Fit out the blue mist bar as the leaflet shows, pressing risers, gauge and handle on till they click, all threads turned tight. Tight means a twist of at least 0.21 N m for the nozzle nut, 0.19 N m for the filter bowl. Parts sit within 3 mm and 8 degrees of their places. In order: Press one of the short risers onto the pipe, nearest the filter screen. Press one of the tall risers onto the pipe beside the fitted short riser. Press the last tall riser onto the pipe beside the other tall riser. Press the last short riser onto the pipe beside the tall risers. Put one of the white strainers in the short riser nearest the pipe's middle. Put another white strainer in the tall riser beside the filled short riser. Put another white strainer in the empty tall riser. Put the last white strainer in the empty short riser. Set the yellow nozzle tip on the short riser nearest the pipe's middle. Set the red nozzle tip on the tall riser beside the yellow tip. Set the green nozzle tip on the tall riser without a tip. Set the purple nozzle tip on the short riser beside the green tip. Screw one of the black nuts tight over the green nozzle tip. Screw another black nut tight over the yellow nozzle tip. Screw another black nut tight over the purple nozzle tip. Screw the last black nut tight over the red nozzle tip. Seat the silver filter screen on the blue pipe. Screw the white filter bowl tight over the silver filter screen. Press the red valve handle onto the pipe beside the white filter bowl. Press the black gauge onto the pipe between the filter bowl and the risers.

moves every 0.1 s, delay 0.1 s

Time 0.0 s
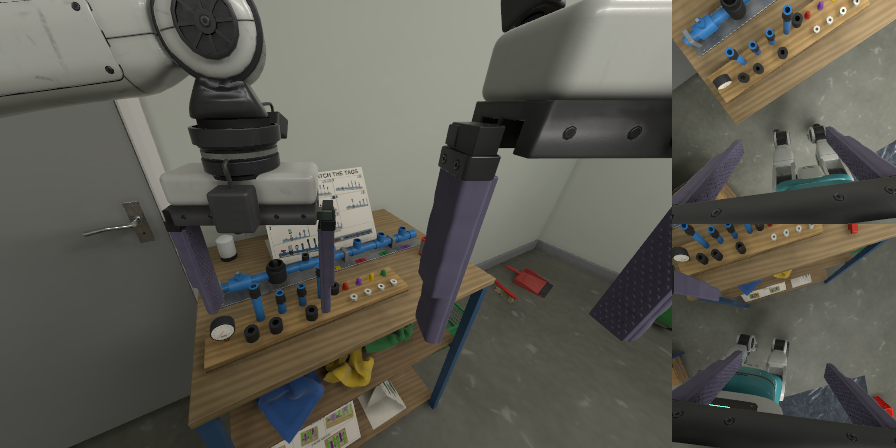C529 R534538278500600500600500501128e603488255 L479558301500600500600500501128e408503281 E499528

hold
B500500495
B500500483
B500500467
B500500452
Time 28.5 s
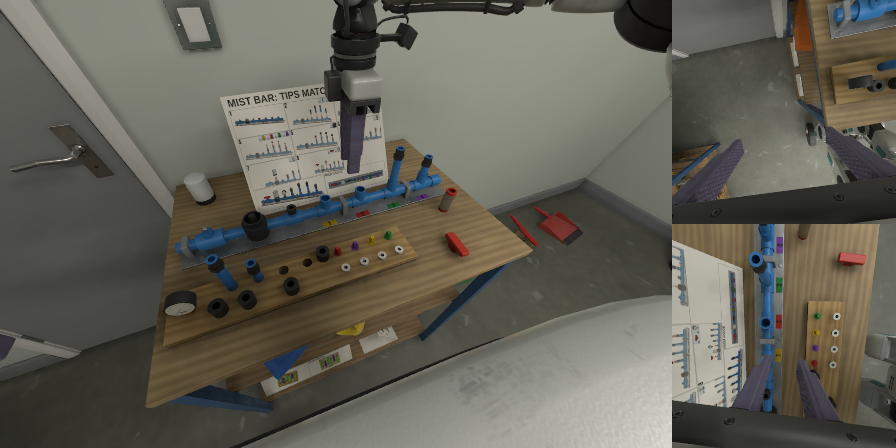C549 R502570348501600500523500403040e568499312 L388573260500600500595500531128e367531193 E482549

R457504468e473495500
R458505468e471496499
R458505468e469496497
R458505467
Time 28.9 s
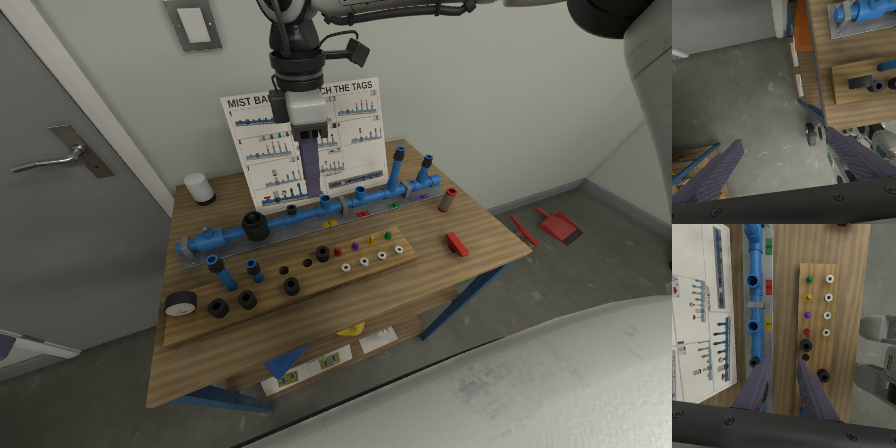C549 R480572332501600500523500403040e554497312 L388573260500600500595500531128e367531193 E482549

R458505467
R458506468
R458507469
R458507468
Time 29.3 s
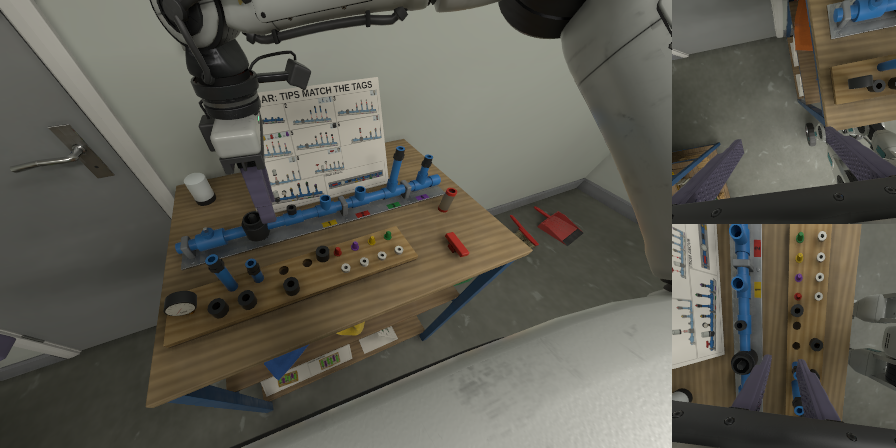C549 R462575317501600500523500403040e537498309 L388573260500600500595500531128e367531193 E482549

R458509468e461504486
R460511469e462505484
R468513476
R478513484
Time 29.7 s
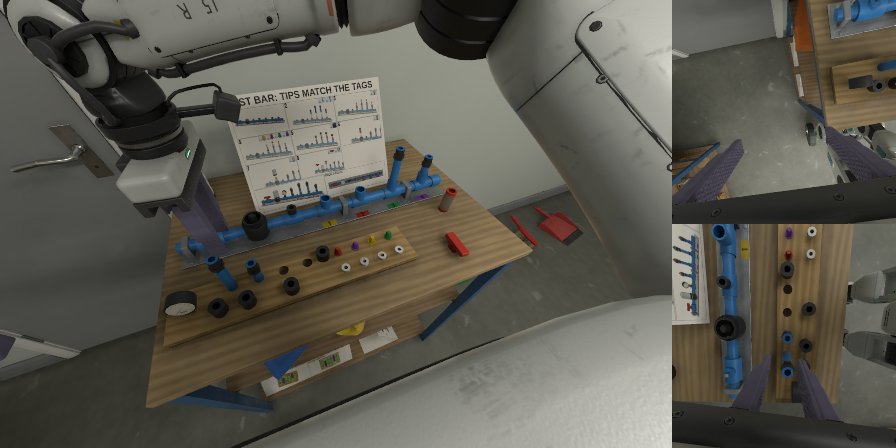C549 R447579306501600500523500403040e521500303 L388573260500600500595500531128e368531193 E482549

R490508493
R498503498
hold
hold
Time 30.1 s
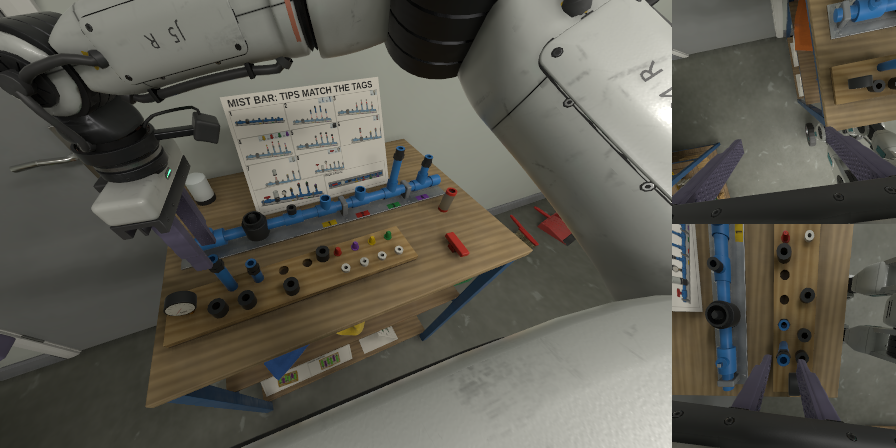C549 R444582304500600500523500403040e518502302 L388573260500600500595500531128e367531193 E482549

R500507501
R500515501
R500518501
R500515501
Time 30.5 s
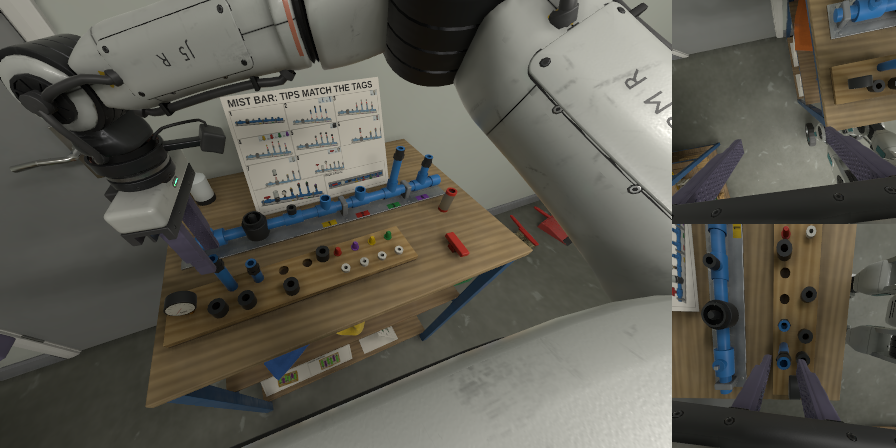C549 R444587304500600500523500403040e518504303 L388573260500600500595500531128e367531193 E482549

R500509500
hold
hold
R500500500500500500460
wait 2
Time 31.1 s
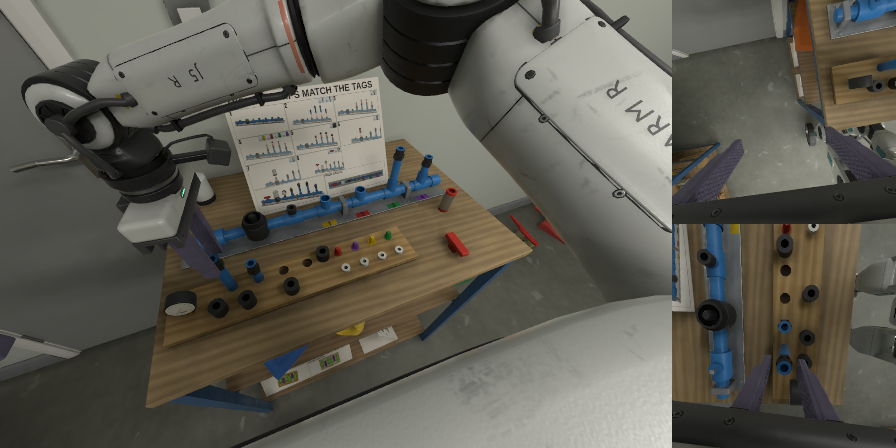C549 R444589304500600500523500403040e517505303 L388573260500600500595500531128e367531193 E482549

hold
hold
hold
R500498500
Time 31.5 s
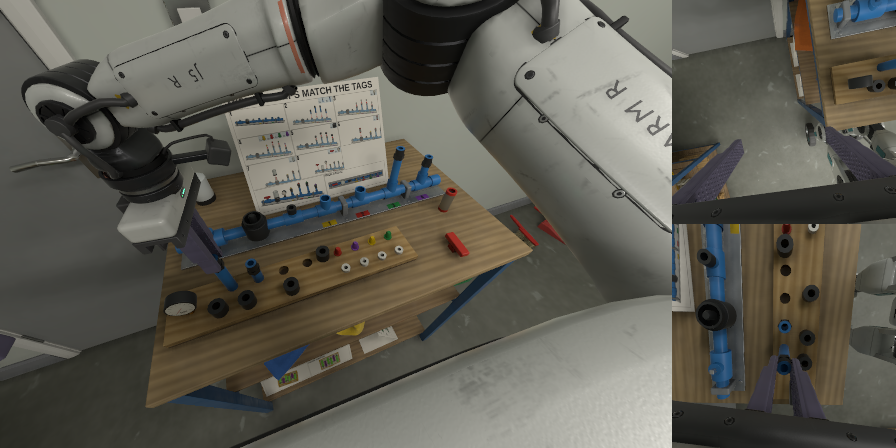C549 R444589304500600500523500403020e517505303 L388573260500600500595500531128e367531193 E482549

R500490500
R501482502
R504476510
R508473520
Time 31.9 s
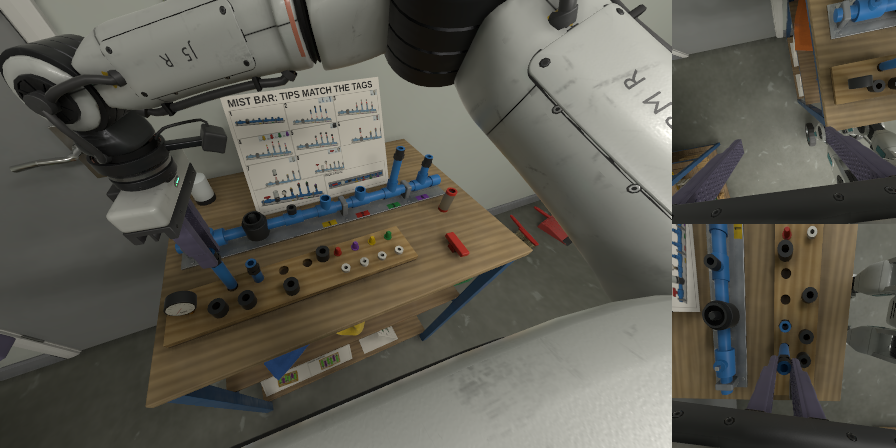C549 R445582306500600500523500403020e519502303 L388573260500600500595500531128e368531193 E482549

R514475530
R519479538
R522484542
R525488543
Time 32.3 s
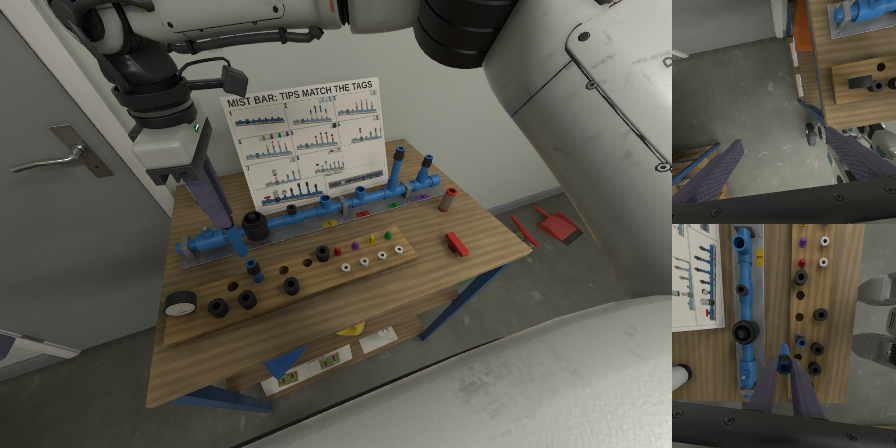C549 R454572324500600499523500403020e526501306 L388573260500600500595500531128e367531193 E482549

R528490541e520499508
R531491540e521499508
R533493538e522500508
R535495536
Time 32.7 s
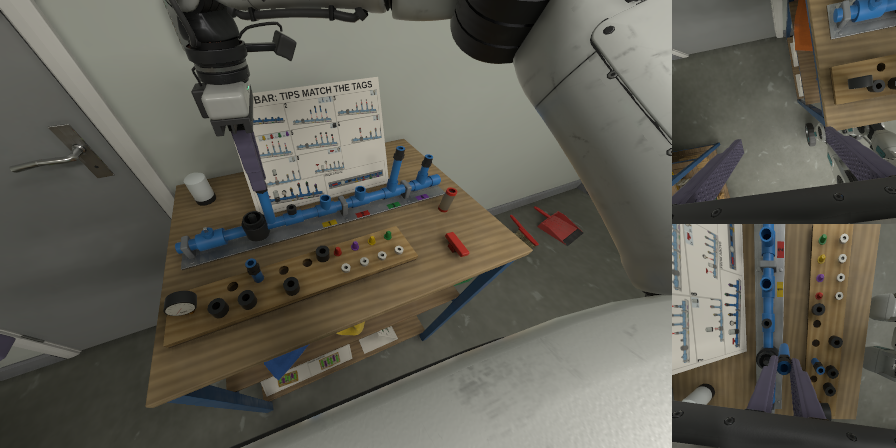C549 R469568342500600500524500403020e536501310 L388573260500600500595500531128e367531193 E482549

R537494534
R540495532
R542496529
R543497526
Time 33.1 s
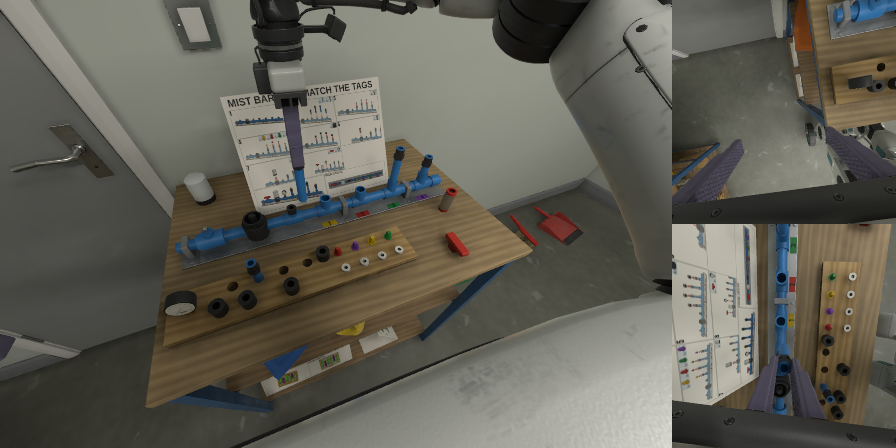C549 R487566356500600500523500403020e548502314 L388573260500600500595500531128e367531193 E482549

R544498524
R546499521e531499501
R547501519e531499499
R545505516
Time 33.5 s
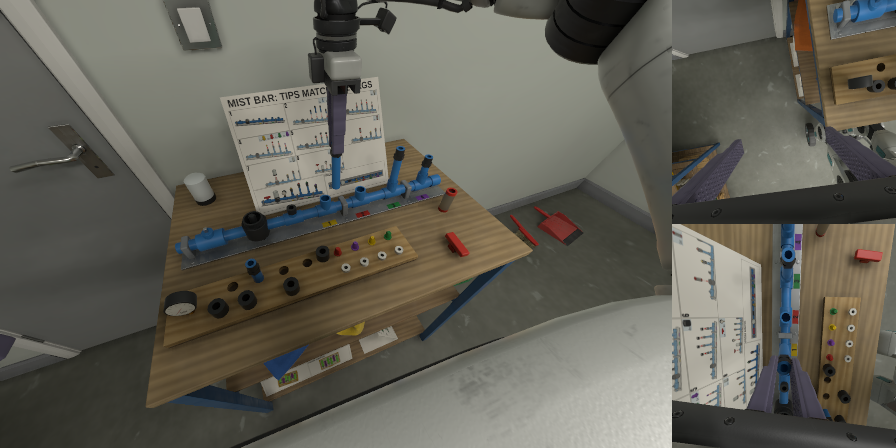C549 R507566365500600500523500403020e562502315 L388573260500600500595500531128e367531193 E482549

R535511511
R522514506
R510509503
hold
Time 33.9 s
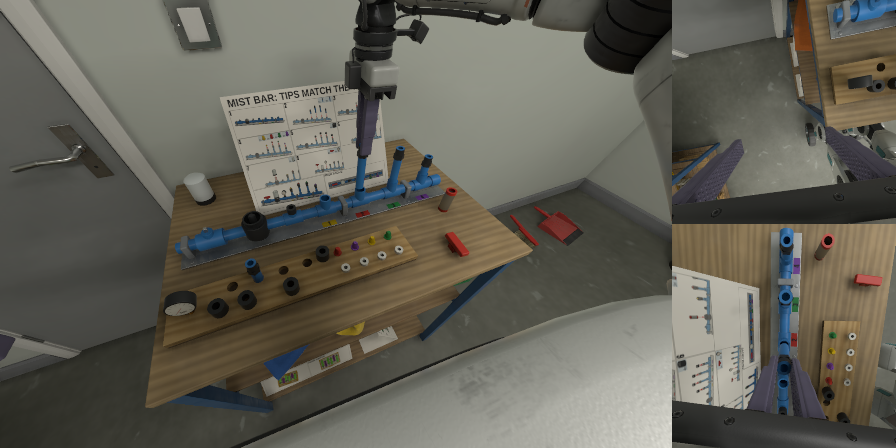C549 R516571367500600500524500403020e570505315 L388573260500600500595500531128e367531193 E482549

R500500500
hold
hold
R500501500
R500503500
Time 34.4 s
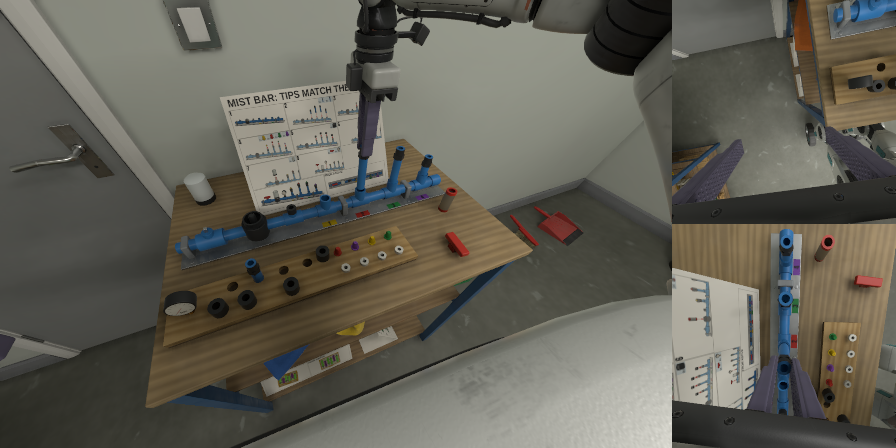C549 R516571367500600500523500403020e570505315 L388573260500600500595500531128e367531193 E482549

R500504500
R500505500
R500505500
R500505500
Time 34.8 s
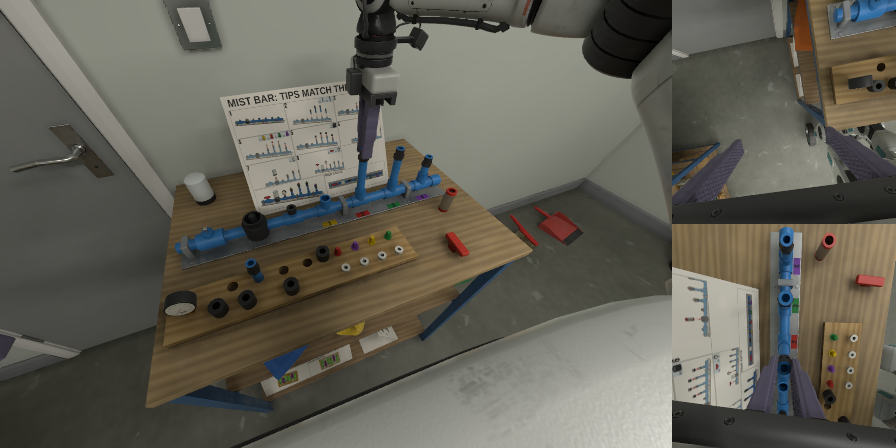C549 R516573367500600500523500403020e570506315 L388573260500600500595500531128e367531193 E482549

R500506500
R500506500
R500506500
R500505500
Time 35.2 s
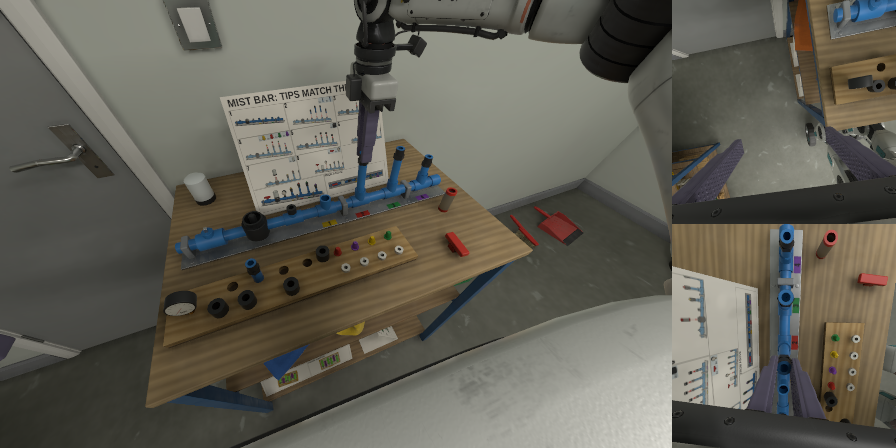C549 R516576367500600500523500403020e570507316 L388573260500600500595500531128e367531193 E482549

R500505500
R500505500
R500506500
R500508500
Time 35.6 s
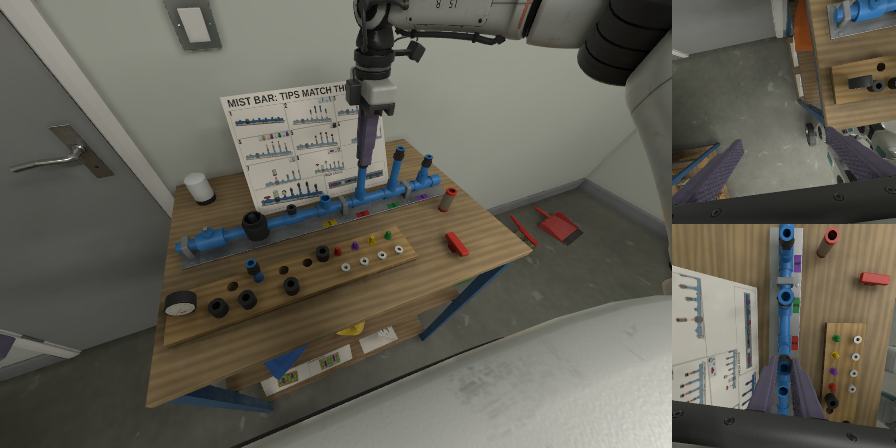C549 R516577367500600500523500403020e570508316 L388573260500600500595500531128e367531193 E482549

R500510500
R500513501
R500501501500500500500
hold
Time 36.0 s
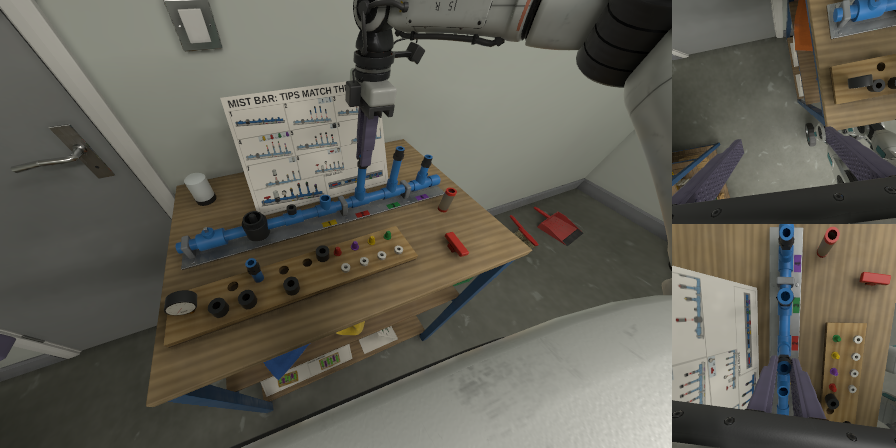C549 R516577367500600500523500403020e570508316 L388573260500600500595500531128e367531193 E482549

hold
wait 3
R500500501500499500500
R500499500
R500497500
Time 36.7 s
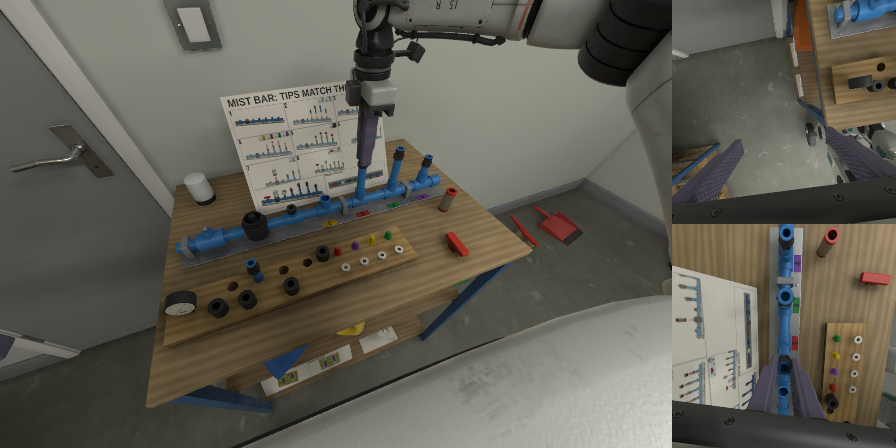C549 R516577367500600500523500403020e571508316 L388573260500600500595500531128e367531193 E482549

hold
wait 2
R499498500500499500520
R499499500
hold
